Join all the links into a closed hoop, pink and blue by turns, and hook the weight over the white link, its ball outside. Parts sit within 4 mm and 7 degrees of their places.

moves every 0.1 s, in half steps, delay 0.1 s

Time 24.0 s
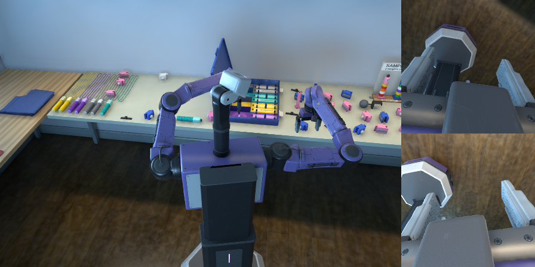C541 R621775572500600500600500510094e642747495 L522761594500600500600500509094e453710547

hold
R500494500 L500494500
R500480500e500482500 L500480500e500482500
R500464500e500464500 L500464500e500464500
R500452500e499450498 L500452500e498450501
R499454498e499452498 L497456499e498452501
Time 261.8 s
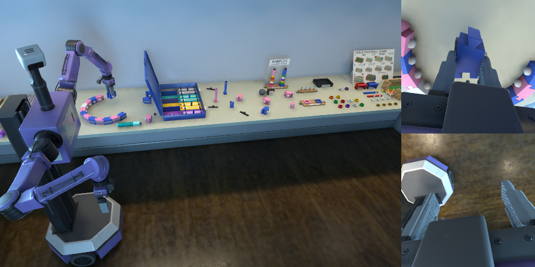C539 R411751437500600500517500401094e336723410 L334784716500600499566499425035e319672657

L401498611502586500500e483554549
L423498590502568502500e491550538
L452496557502544502500e497532524
hold
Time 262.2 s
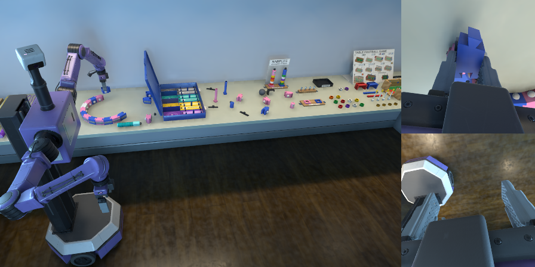C539 R411751437500600500517500401094e336723410 L320784732500600499530499405035e317680664

hold
L498498502
hold
hold
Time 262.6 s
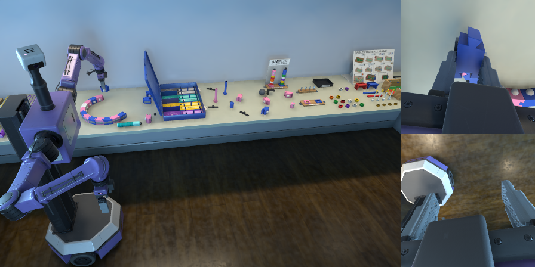C539 R411751437500600500517500401094e336723410 L319784733499600500526500404035e317681664

L496524502500498500500e508514508
L494544504500496498500e516528516
L494556502e523534519
L496552504e523532517
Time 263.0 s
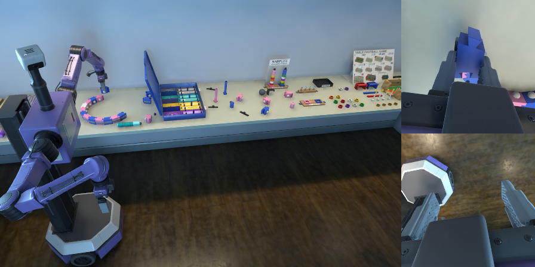C539 R411751437500600500517500401094e336723410 L318789734500600500528500404035e319684666

L498550502
L498550500
L498554498
L500556500
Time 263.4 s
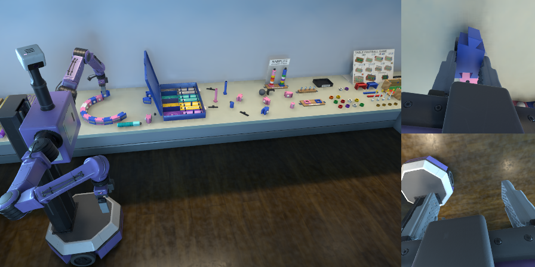C539 R411751437500600500517500401094e336723410 L318798734500600500528500404035e320690669

L500542500
hold
hold
hold
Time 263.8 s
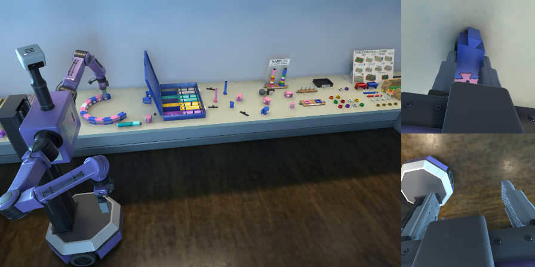C539 R411751437500600500517500401094e336723410 L318803734500600500528500404035e320693671

hold
hold
L500500500500500500515
hold
hold
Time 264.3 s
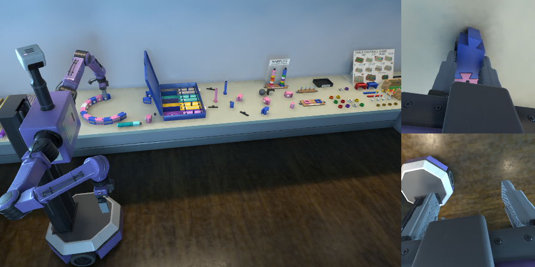C539 R411751437500600500517500401094e336723410 L318803734500600500528500404048e320693671

hold
L500482500
L502450498
L521432477500492500500
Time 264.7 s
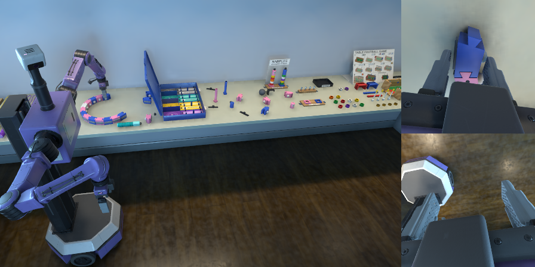C539 R411751437500600500517500401094e336723410 L318800734500600500528500404050e320691670

L554434440500480500500
L585454401500468500500
L607476379500460500500
L614490367498456500500
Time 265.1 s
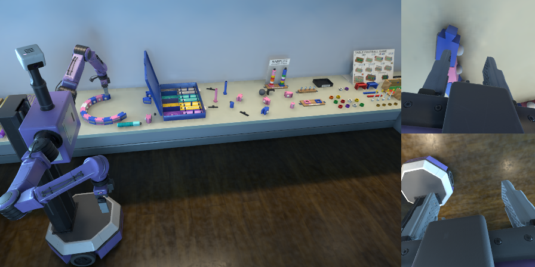C539 R411751437500600500517500401094e336723410 L329791722500600501542501409050e328679660

L618498365498454500500
L618500363498454500500
L620502362498454500500e587470405
L620502360498454500500e585478399
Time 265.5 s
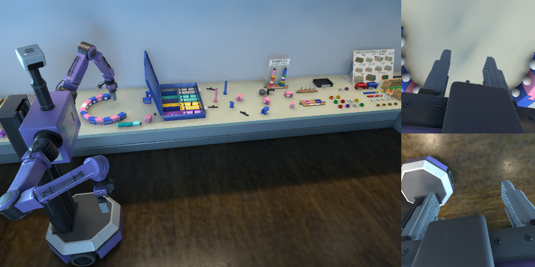C539 R411751437500600500517500401094e336723410 L349791700500600501564501423050e342671646

L620502360498454500500e579484394
L620500360498454500500e571490390
L620500360498454498500e563496386
L618500361498454498500
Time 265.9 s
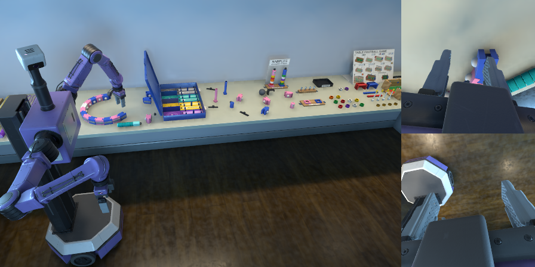C539 R411751437500600500517500401094e336723410 L368791678500600501582501442050e355669628

L620502360498454498500
L620502360498454500500
L620502360498454500500
L620500360498454498500e521516401
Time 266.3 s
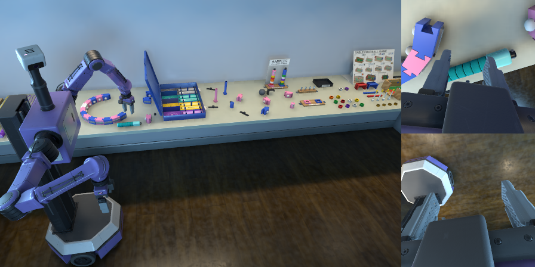C539 R411751437500600500517500401094e336723410 L388790655499600501594501465050e363671608

L620500360498454498500e510512430
L620500360498456498500e505508454
L620500362498456498500e507512470
L610498375498458498500e509514480
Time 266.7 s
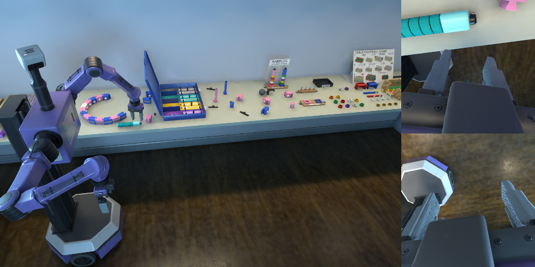C539 R411751437500600500517500401094e336723410 L407790633499600501600501490050e364673597

L595498393498464498500e512514490
L568498422498474498500e510512498
L539500455
hold
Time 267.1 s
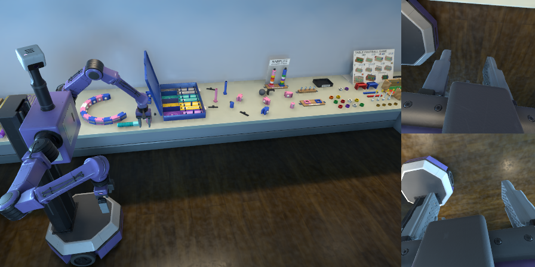C539 R411751437500600500517500401094e336723410 L420790619500600501600500507050e366675595

hold
hold
hold
B501500500
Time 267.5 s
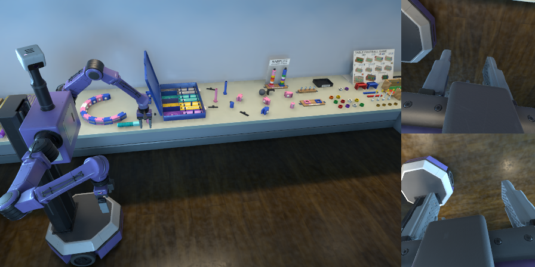C539 R411751437500600500517500401094e336723410 L420790618500600500600500508050e366675596

B504500500
B508500500
B512500500
B517500499
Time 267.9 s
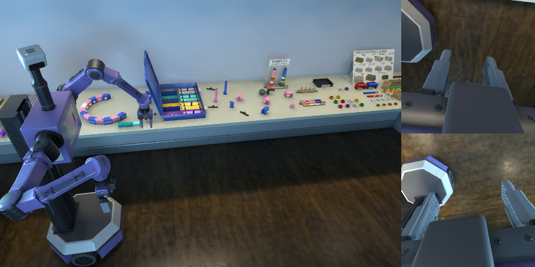C539 R413751437500600500517500401094e339723411 L423790619500600500600500508050e369675596

B521500499
B526500499
B530500499
B534500499
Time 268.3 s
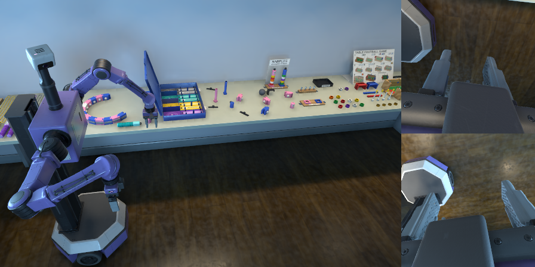C539 R424751439500600500517500401094e349723413 L433790621500600500600500508050e379675598

B537500499
B541500499
B545500500
B548500500
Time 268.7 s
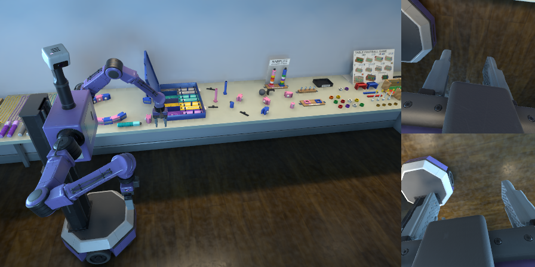C539 R440751442500600500517500401094e366723416 L450790623500600500600500508050e396675601

B551500500
B555500500
B558500500
B561500500
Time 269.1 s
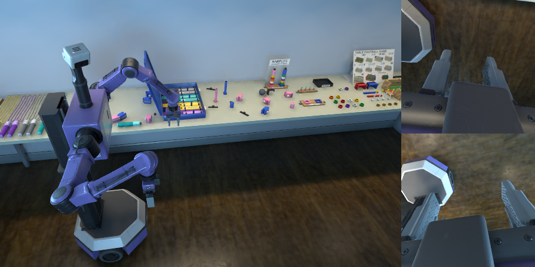C539 R463751446500600500517500401094e388723419 L472790627500600500600500508050e419675605

B564500500
B566500500
B568500500
B570500500
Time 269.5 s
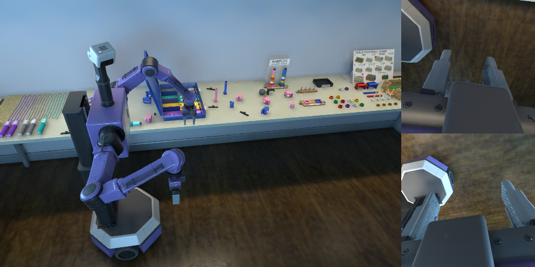C539 R490751450500600500517500401094e415723424 L500790632500600500600500508050e446675609

B572500500
B574500501
B575500501
B576500500
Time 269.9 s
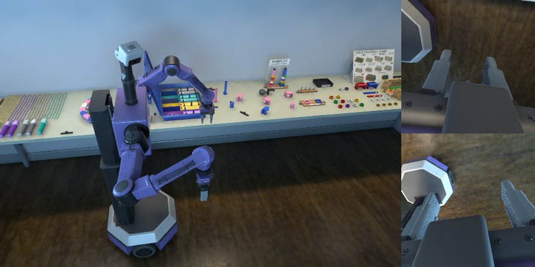C539 R521751456500600500517500401094e446723429 L530790637500600500600500508050e477675615

B577500500
B578500500
B578500500
B579500500
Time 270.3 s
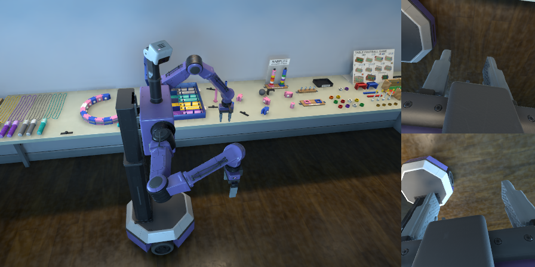C539 R554751461500600500517500401094e479723435 L563790643500600500600500508050e509675620

B579500500
B578500500
B577500500
B576500501
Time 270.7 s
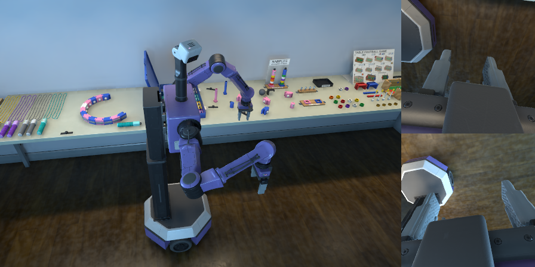C539 R586751467500600500517500401094e511723440 L595790648500600500600500508050e541675626

B575500501
B574500500
B573500500
B571500500
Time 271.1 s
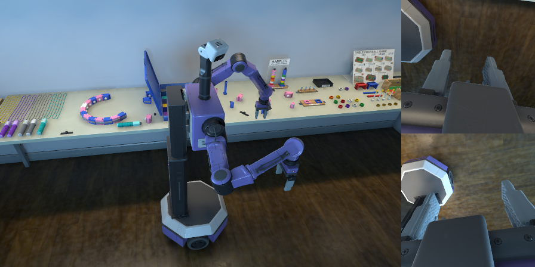C539 R617751472500600500517500401094e542723446 L626790654500600500600500508050e572675631

B569500500
B567500500
B564500500
B561500500
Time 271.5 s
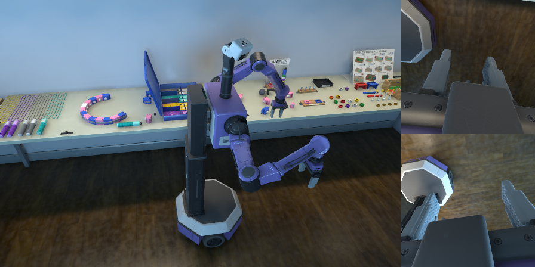C539 R645751477500600500517500401094e570723450 L654790659500600500600500508050e600675636

B559500500
B556500500
B552500500
B549500500
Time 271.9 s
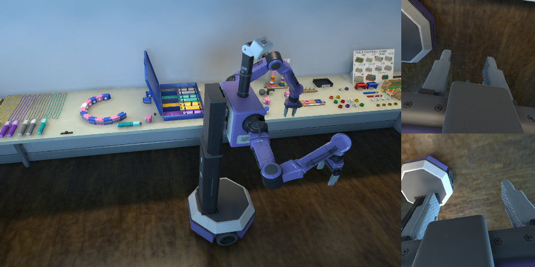C539 R669751481500600500517500401094e594723454 L678791663500600500600500508050e624675640

L498498500 B546500501
B542500500
B538500500
B535500500
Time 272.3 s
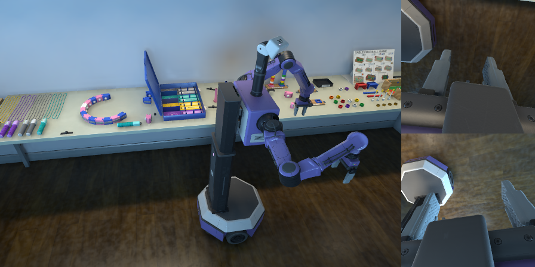C539 R687751484500600500517500401094e612723458 L696791666500600500600500508050e642675643

B531500500
B526500500
B522500500
B518500500
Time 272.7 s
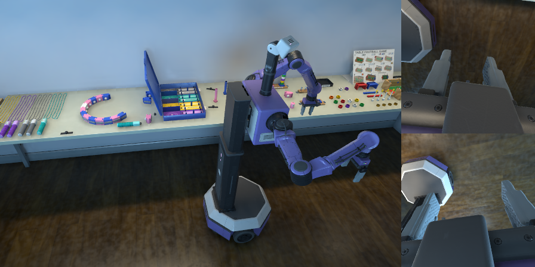C539 R698751486500600500517500401094e623723460 L707790668500600500600500508050e653675645

L498498500 B514500500
B509500501
B505500501
hold
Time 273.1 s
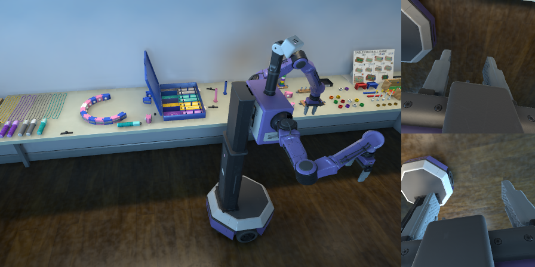C539 R703751487500600500517500401094e628723460 L712790669500600500600500508050e657675646

hold
hold
hold
hold
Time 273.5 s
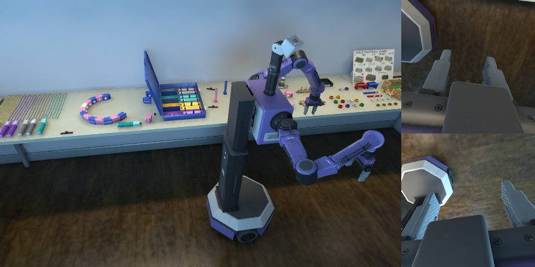C539 R702751487500600500517500401094e628723460 L711790669500600500600500508050e657675646

L495500534500486500500e501496528
L490500572500470500500e503498550
L483500619500450500500
L480502651500436500500
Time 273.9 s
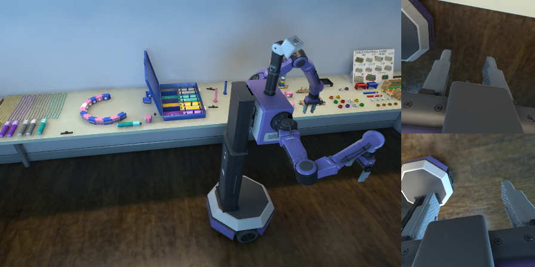C539 R702751487500600500517500401094e628723460 L710790678500600500598500521050e658675652

L477500671500426500500
L475500677500422500500
L473500679500422500500
L473500681502422500500
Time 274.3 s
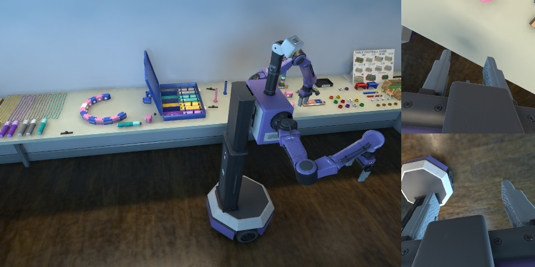C539 R703751487500600500517500401094e628723460 L706790706500600499580500560050e660679666

L475500683502422500500
L475500681502422500500
L475500679502424500500
L475500673502426500500
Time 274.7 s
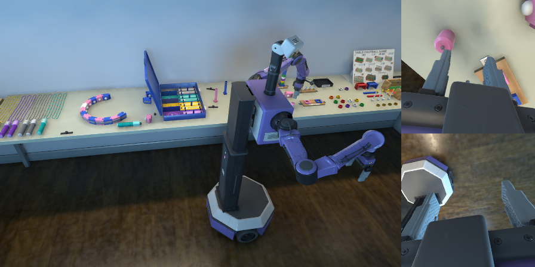C539 R703751487500600500517500401094e628723460 L702790735500600499546501589050e660687681

L478498651502436500500
L482498623502448500500
L490498576502468500500
hold
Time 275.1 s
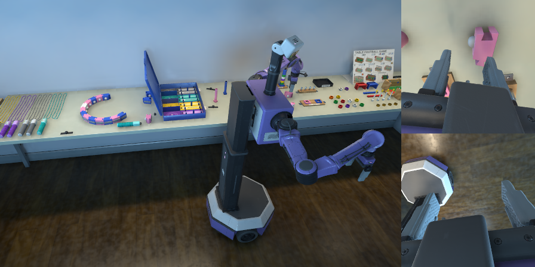C539 R703751487500600500517500401094e628723460 L699790757500600500515501599050e658698694

hold
L500498502500498498500
L500500500
hold
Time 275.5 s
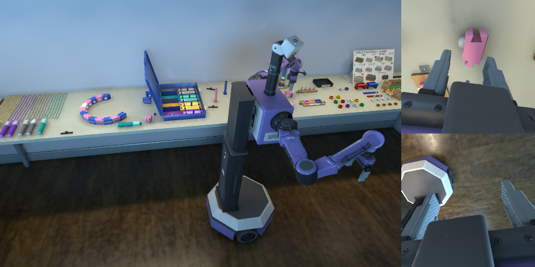C539 R703751487500600500517500401094e628723460 L699790759500600500513500599050e658699695

hold
L504526508
L504552516
L504572516
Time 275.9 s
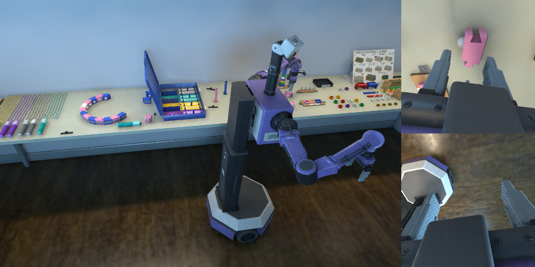C539 R702751487500600500517500401094e628723460 L699793759500600500513500599050e658702697

L502572514
L502550506
hold
L500506498502500500500
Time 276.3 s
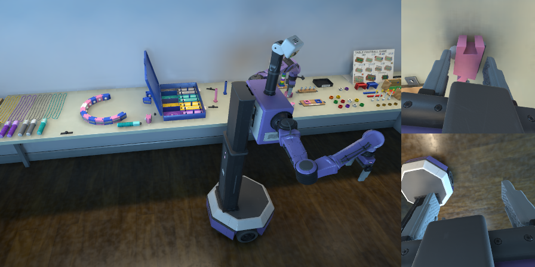C539 R703751487500600500517500401094e628723460 L699803761500600499513501599050e658709699

hold
hold
hold
L500500502500500500460
L500500500500500500460
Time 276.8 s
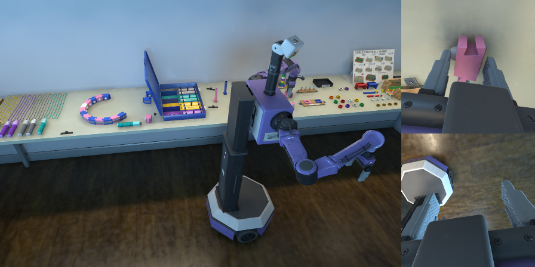C539 R703751487500600500517500401094e628723460 L699803761500600500513500599050e659709699

L500500500500500500462
hold
L500484500
L500454500
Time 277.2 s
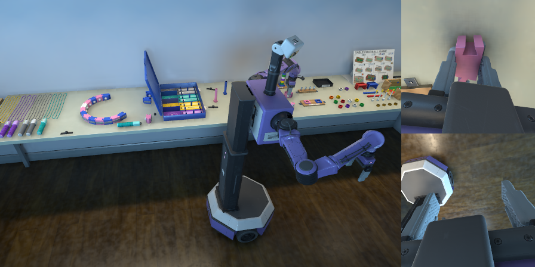C539 R703751487500600500517500401094e628723460 L699803761500600500513500599034e659709699

L502422484500506500500
L505402454500520500500
L509408414500538500500e504396430
L514430378500556500500
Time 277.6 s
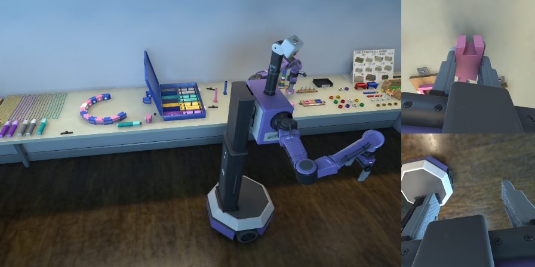C539 R702751487500600500517500401094e628723460 L700789755501600500522499598034e658696693

L518456349500568502500
L519474335498574502500
L519486331498578502500
L519492329498578502500
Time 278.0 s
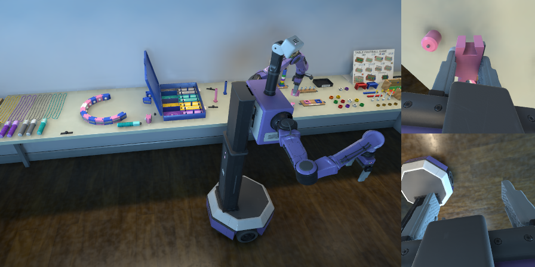C539 R703751487500600500517500401094e628723460 L704783730501600500558499582034e658681677

L519498327500580502500
L521502327500580502500
L521504327498578500500
L521506331498576500500
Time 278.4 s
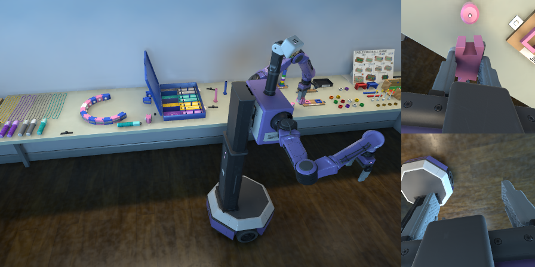C539 R703751487500600500517500401094e628723460 L707783702500600501587499548034e656674662

L518506347498570500500
L514506372498560500500
L509504408498542500500
L506502448498524500500
